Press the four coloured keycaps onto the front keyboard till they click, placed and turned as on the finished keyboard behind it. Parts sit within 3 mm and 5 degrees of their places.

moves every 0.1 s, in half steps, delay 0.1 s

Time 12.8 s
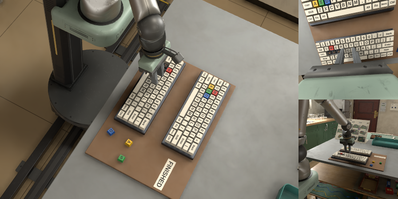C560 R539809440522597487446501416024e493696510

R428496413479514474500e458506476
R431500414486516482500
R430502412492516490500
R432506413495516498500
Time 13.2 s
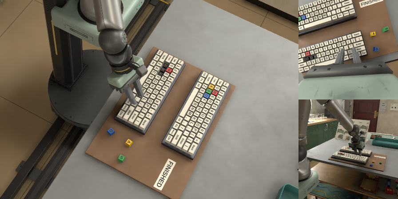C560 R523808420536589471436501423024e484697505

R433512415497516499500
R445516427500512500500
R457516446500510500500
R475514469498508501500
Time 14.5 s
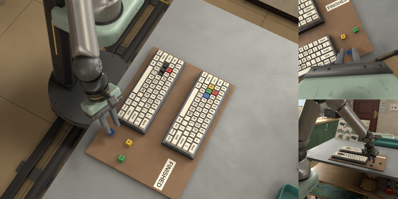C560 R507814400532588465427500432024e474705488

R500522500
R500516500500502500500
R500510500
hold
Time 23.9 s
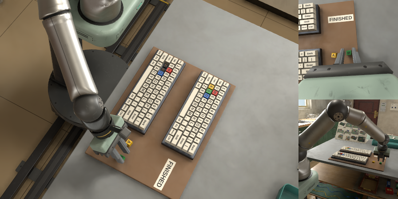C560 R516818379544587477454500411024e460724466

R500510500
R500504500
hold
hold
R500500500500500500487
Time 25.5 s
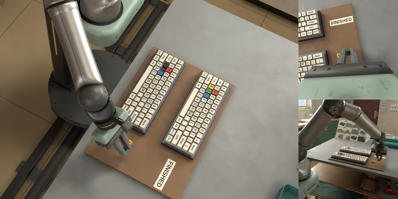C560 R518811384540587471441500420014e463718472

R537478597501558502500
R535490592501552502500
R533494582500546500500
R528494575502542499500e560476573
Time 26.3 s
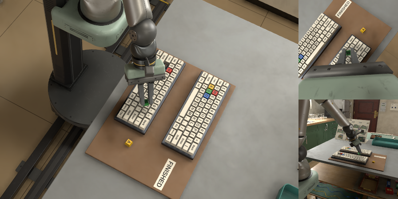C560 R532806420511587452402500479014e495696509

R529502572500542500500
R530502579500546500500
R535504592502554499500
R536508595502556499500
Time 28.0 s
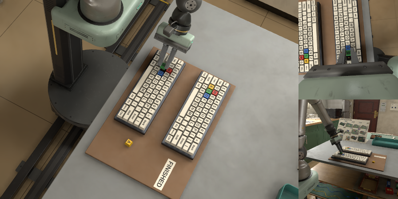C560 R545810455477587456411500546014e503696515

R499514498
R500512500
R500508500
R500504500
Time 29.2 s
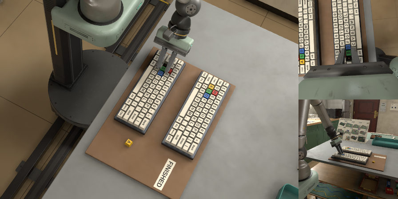C560 R545814455477587456411500546019e505697513

hold
R500496500507500497500
R501490502514500492481
R501490504524500486500
R502496506536500481500
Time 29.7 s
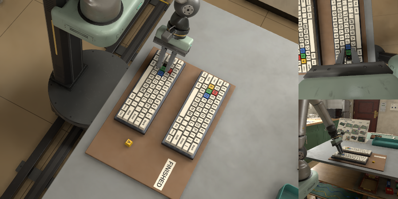C560 R545813455481591463411500546005e504696514

R502498506539500480500
R504500505537500481500
R503504503534500482500
R501508502526500485500
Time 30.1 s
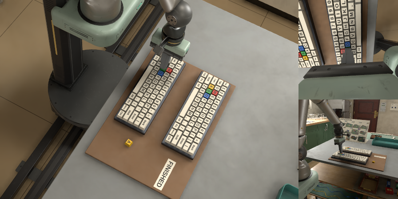C560 R545813456497600494411500546000e501696511

R501508502514498492500
R501510502
R501512502
R500514500
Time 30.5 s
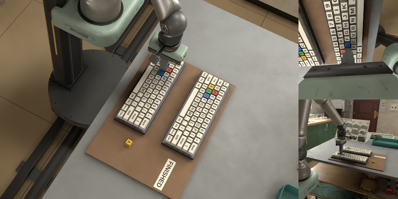C560 R546815456500600500411500546000e501697509

R500514500
R500518500
R500520500e499504481
hold
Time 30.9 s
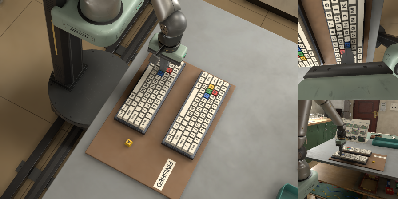C560 R546815456500600500411500546000e501697508

hold
hold
R499502498
R496486489498502501524
R481470454484504509500
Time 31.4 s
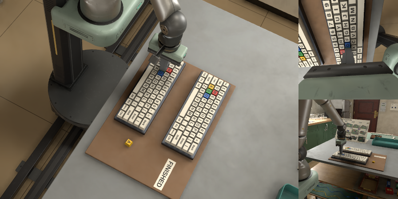C560 R545815456500600500411500546000e500697508

R465464419468504517500
R458474402461506522500
R457484399461506522500
R458494396465506521500
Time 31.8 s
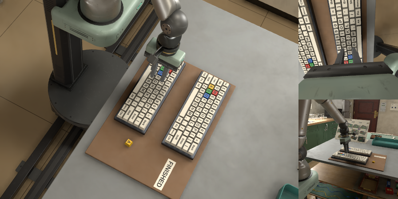C560 R539809441489598481413500549024e501697508

R456496397468506517500
R456500397477506513500
R455502395488506507500
R455506395494506502500e497526434
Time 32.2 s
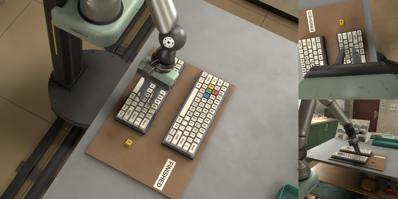C560 R530808418476589461415500553024e504700499

R457510399496506501500
R463514414498504501500
R472516436500504500500
R482516460
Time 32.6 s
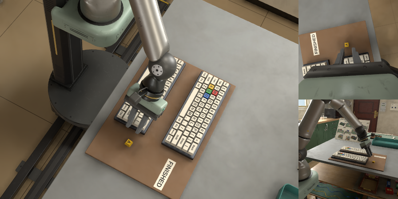C560 R520811395473588460418500557024e504707483

R493514481
R498506494
hold
hold
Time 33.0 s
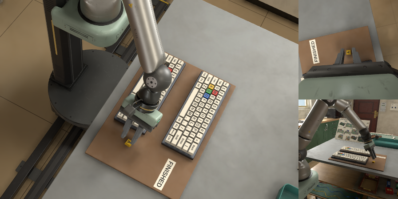C560 R518813391472588461418500557024e504708480

hold
hold
R500512500
R502524499
R501528497
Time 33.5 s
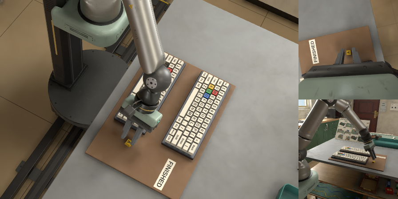C560 R518815391472588460418500557024e504708480

R500524500498500501500
R500516500
R500510500
hold
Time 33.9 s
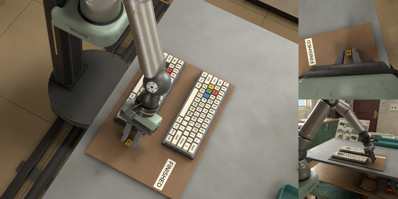C560 R519819391472587460418500557024e506710478

hold
hold
R500500500500500500487
hold
hold
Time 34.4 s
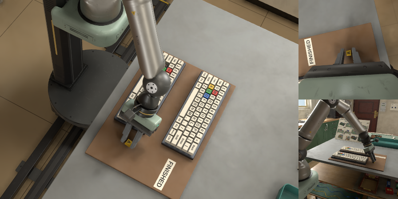C560 R518820391472587460418500557015e506710477

hold
hold
R500500500500500500496
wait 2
R501484502
R502466506
R510446526500498500500
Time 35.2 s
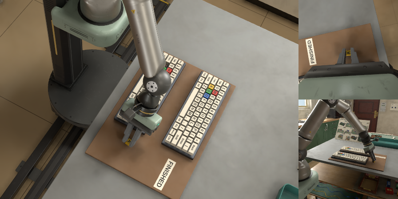C560 R519817391472587460418500557015e506710478

R522436549500496500500
R533450575501496502500e488466565
R539472590503496501500
R538486595502494499500
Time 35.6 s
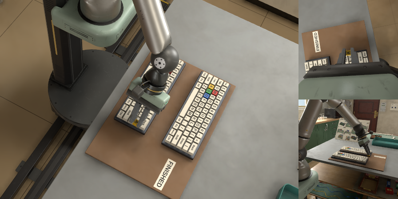C560 R524806404473587459416500555015e503703490

R542492598500494500500
R542498598500496500500
R542500598502496499500
R542502598502496499500
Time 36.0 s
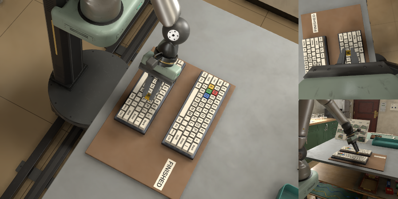C560 R533804426475587458414500551015e503698505

R542504598500494500500
R541508596
R540512594503496501500
R534516579503496501500
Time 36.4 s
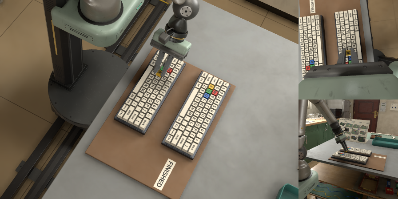C560 R542806448477587457412500548015e502696515

R524518559502496499500
R517518536
R509514516
R501508504
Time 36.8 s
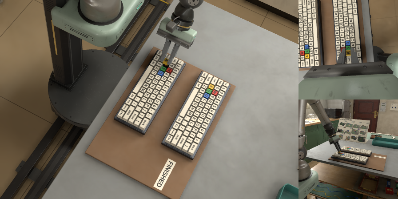C560 R547809459477587457411500546015e503696518

hold
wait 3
R500506500
R502514499498498501500
R501516497
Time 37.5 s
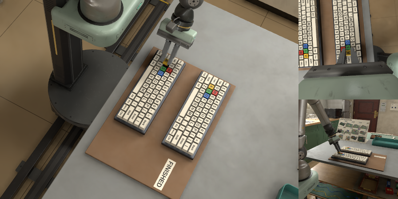C560 R547811459478587457411500546015e504696516

R500514500
R500510500
R500508500
hold
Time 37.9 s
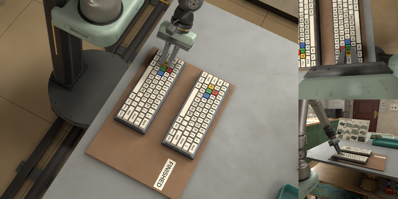C560 R547813459478587456411500545015e505697515

hold
R500500500
hold
R500500500500500500510
R500500500500500500505
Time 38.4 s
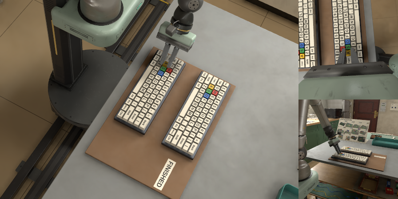C560 R547814459478587456411500545016e506697514

hold
hold
hold
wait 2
R500496500507500497500
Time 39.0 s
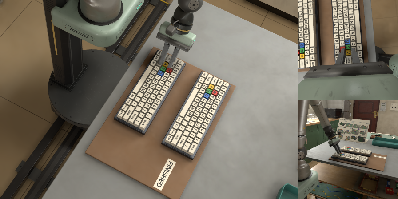C560 R547814459478587456411500545020e506697514

R501492502516500491480
R500492504524500486500
R502496506534500482500
R502498506537502481500
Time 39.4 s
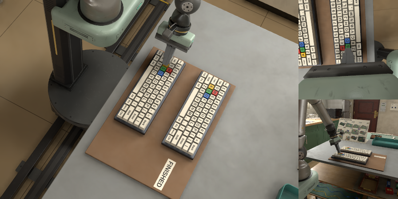C560 R547813460485594470411500545000e503696516

R503502503537502481500
R503504503534500482500
R503506501526498485500
R501508502514500492500
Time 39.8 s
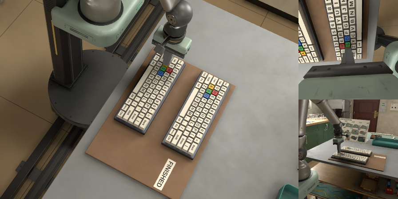C560 R548813460498600496411500546000e501696514

R501510502506500498500
R501512502
R498514501
R500514500
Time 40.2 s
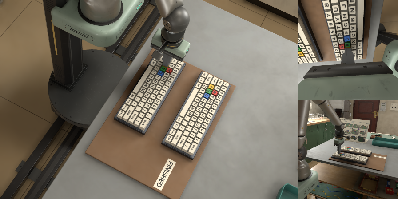C560 R548815461500600500411500546000e501697511

R500518500
R500520500
hold
hold
R500504500
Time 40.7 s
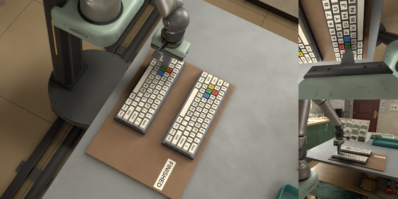C560 R548815461500600500411500546000e502697510

R500484500496498501540
R500444500481490507540
R501408504469482515540
R503394507462476518523
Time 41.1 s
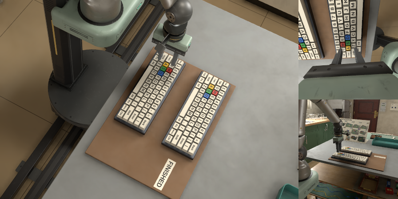C560 R548807461497600491409501541046e500696516

R503398507459476516500e466496598
R504414509464480512500
R503434507471484509500
R501456504483490505500
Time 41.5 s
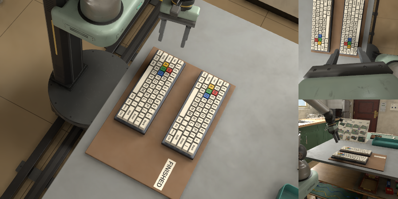C560 R549785463490591460403500524060e491695540

R501476502490496502500
hold
hold
hold
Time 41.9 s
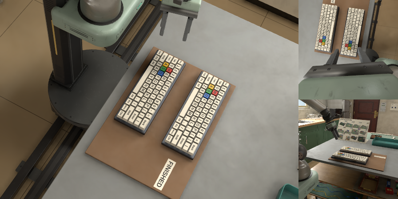C560 R549782463490589456402500522060e490695542

hold
R500500500500498500500
hold
hold
hold
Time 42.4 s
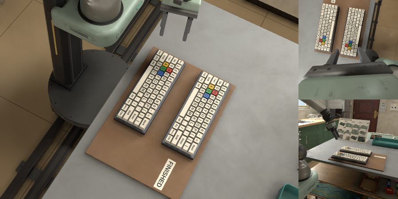C560 R549782463491589456402500521060e489696543

hold
hold
hold
hold
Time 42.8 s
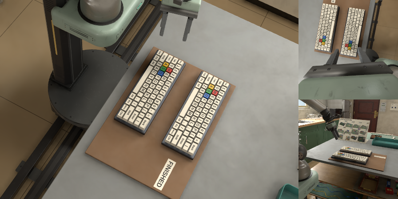C560 R549782463491589456402500521060e489696543

hold
hold
hold
hold
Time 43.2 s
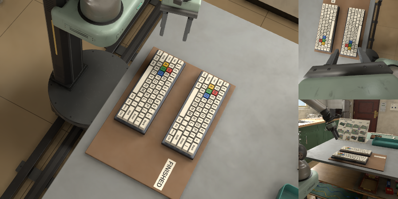C560 R549782463491589456402500521060e489695543

done
